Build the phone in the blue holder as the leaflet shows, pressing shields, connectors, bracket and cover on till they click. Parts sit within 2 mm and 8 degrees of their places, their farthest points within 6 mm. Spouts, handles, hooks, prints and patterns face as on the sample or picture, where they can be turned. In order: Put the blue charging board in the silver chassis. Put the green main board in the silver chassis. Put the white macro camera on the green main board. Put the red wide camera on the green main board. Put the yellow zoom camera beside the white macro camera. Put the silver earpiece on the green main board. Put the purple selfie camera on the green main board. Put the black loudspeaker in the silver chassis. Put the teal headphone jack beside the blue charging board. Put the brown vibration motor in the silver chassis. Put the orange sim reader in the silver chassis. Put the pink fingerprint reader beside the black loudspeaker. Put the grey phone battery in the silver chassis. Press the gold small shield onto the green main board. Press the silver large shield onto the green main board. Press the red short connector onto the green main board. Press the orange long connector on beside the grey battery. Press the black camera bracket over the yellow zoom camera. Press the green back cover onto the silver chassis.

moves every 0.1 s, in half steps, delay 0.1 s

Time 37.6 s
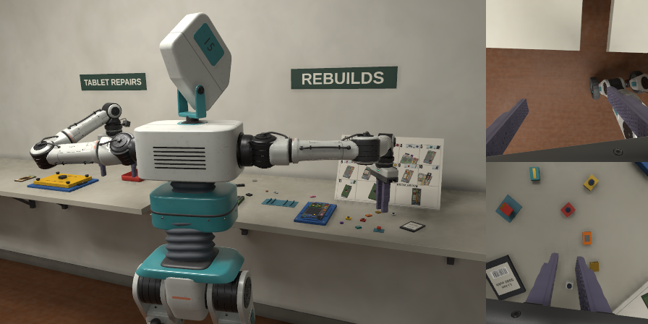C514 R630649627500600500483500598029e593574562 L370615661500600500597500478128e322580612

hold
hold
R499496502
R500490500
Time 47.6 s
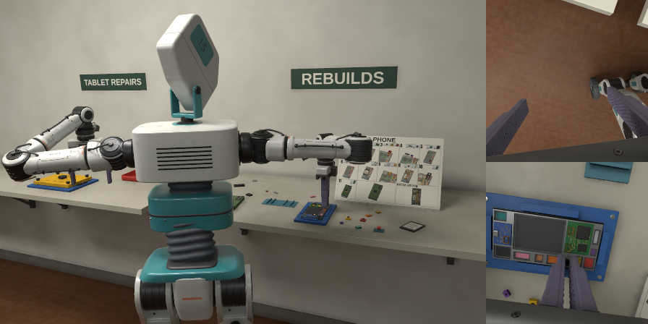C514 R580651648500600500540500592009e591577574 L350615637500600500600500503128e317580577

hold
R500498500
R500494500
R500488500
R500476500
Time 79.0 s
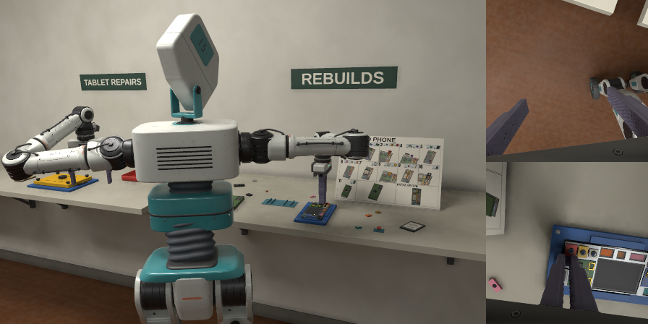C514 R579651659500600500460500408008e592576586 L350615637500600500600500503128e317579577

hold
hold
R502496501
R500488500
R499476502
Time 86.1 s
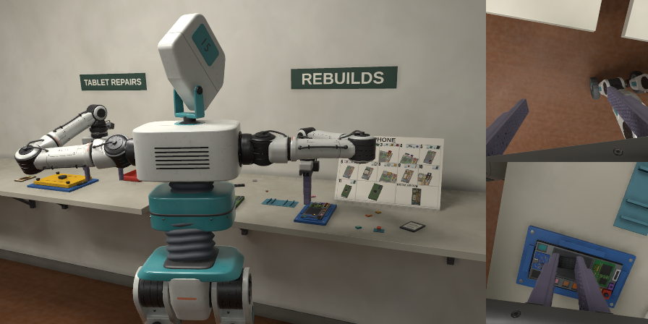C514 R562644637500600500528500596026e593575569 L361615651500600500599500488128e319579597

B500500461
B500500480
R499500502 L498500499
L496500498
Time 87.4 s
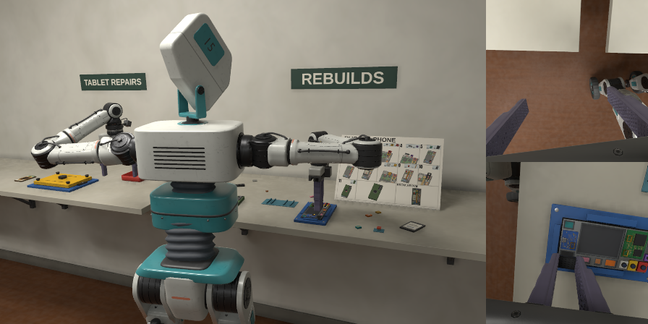C514 R569646624500600500540500592026e592575552 L371615661500600500597500477128e323580613

R500512500
hold
hold
hold
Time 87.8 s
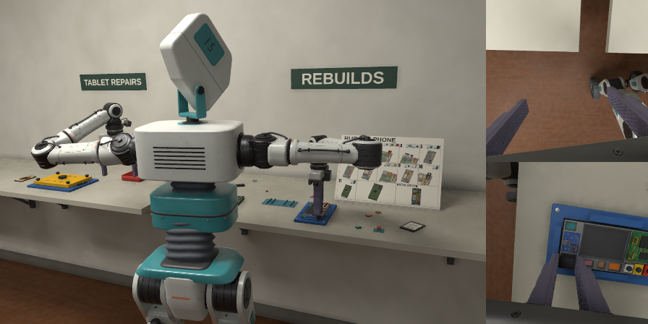C514 R569648623500600500540500592026e592575552 L371615661500600500597500477128e323580613

R500508500
R502516501
R503518503
R501514503
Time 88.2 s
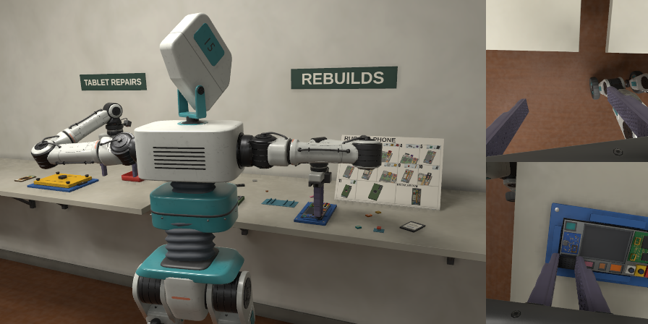C514 R569651624500600500540500592026e592575552 L371615661500600500597500477128e323580613

R500510500
R500506500
R500504500
hold
hold
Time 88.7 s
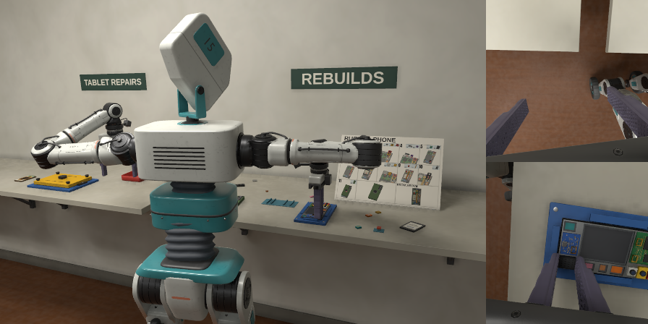C514 R569652624500600500540500592026e592575553 L371615661500600500597500477128e323580613

R500502500
R500500500500502500510
R500500500500502500505
R500500500500500500500
hold
R500498500
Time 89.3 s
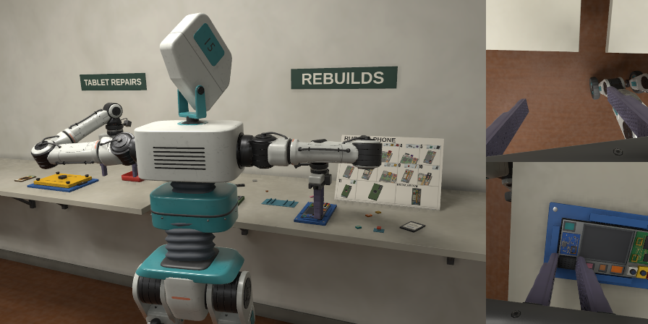C514 R569652624500600500540500592037e592575553 L371615661500600500597500477128e323580613

R500494500
R500488500
R500474500
R503464497500502500500
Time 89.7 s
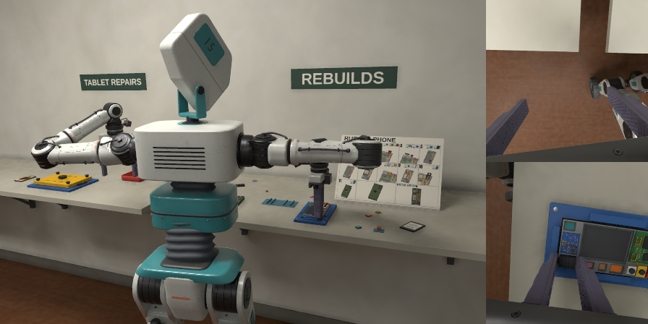C514 R569651624500600500540500592031e592575553 L371615661500600500597500477128e323580613

R517466490500514500500
R533474479500526500500
R557486464500540500500
R577498453500550500500
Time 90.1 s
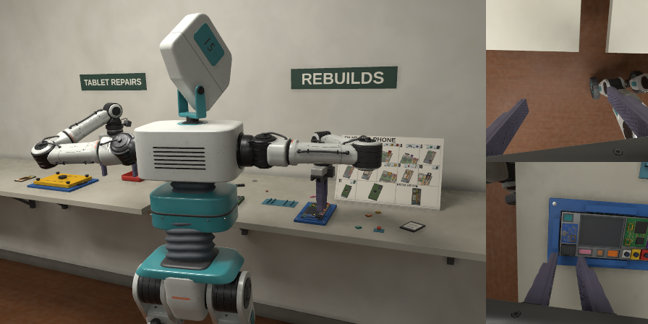C514 R571645622500600500547500588031e591575548 L371615661500600500597500477128e323580613

R592508444500556500500e472512438
R595516443498558499500e474514443
R583526449498554499500e480508461
R566530459498546499500e486502472
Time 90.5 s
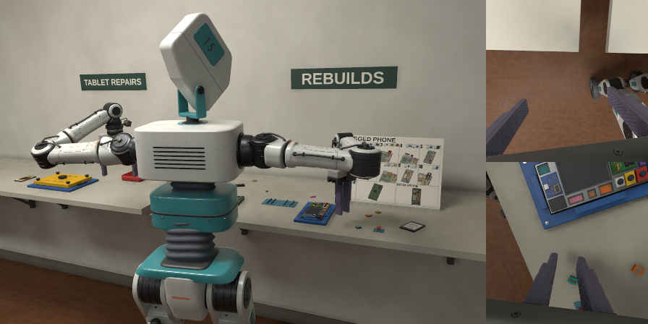C514 R589645612500600500576500564031e585577535 L371615661500600500597500477128e323580613

R542524473501530498500e490500483
R521512487501516498500e495500491
R508504497
hold
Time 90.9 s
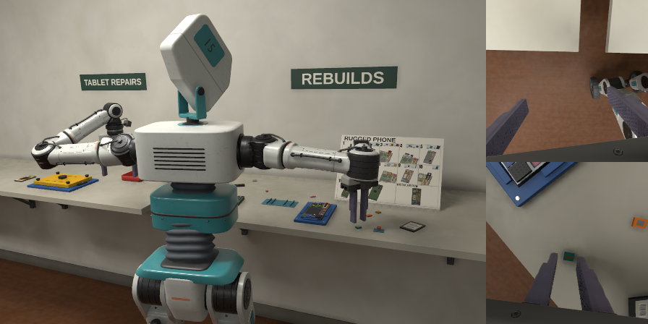C514 R601650604500600500592500539031e583578531 L371615661500600500597500477128e323580613

R500500500
hold
R500502500
R499512502500502500500
R499524502
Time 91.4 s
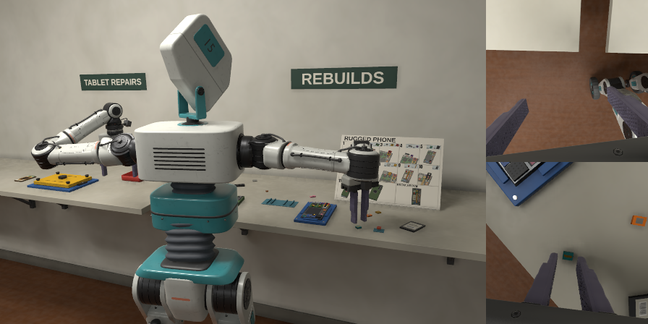C514 R602651604500600500593500538031e583577531 L371615661500600500597500477128e323580613

R501524503500502500500
R501518503500502500500
R499512502
R500508500
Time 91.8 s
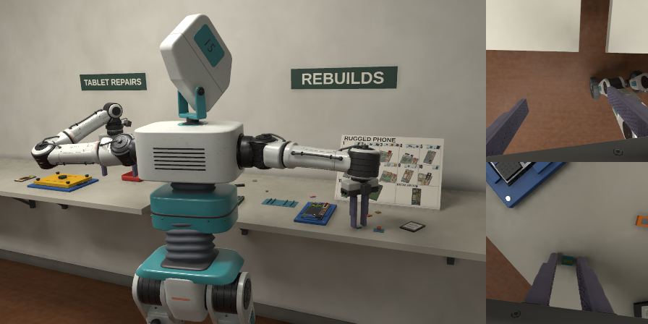C514 R602655604500600500593500536031e584577532 L371615661500600500597500477128e323580613

hold
hold
R500500500500500500482
hold
hold
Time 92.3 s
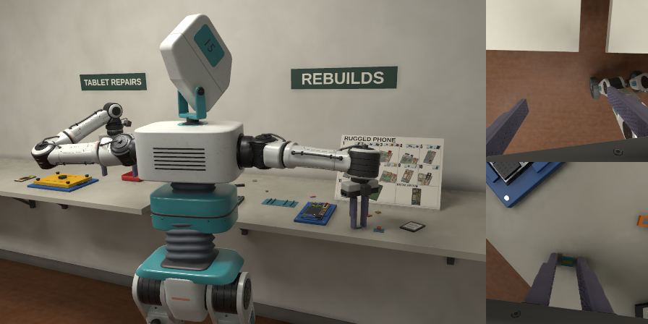C514 R602656604500600500593500536031e584577532 L371615661500600500597500477128e323580613

hold
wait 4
R500494500
R500486500
R499470502
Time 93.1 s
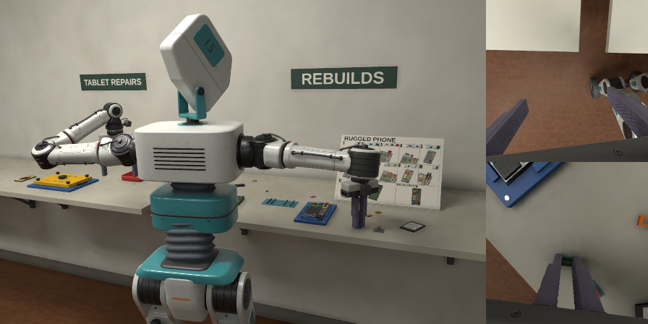C514 R602656604500600500593500536017e584577532 L371615661500600500597500477128e323580613

R497458503500498500500
R483454508500490500500e500508504
R464458517500480500500
R441472531500468500500
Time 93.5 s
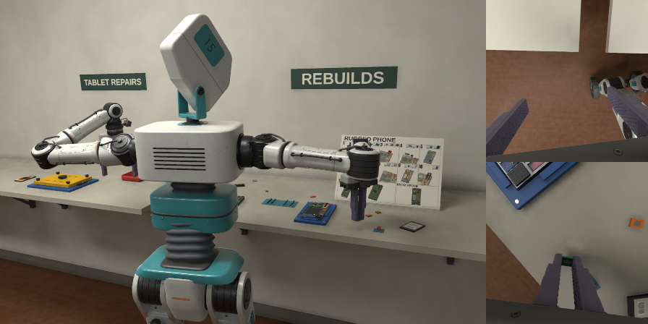C514 R600647605500600500592500539017e583578532 L371615661500600500597500477128e323580613

R418486543497460501500
R403494552499456502500
R396500555499454502500
R396506555502454501500
